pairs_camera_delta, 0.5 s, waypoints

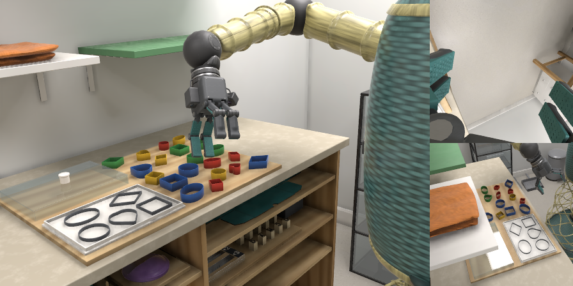R 0 11 892, 12 95 -30, 40 -32 -86, 112. Camera 469, -4 -95 -31

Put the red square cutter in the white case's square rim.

position x=+0 y=+25 z=+177 rotation rx=+34.4 ry=+6.6 rz=+4.0 grip=+1
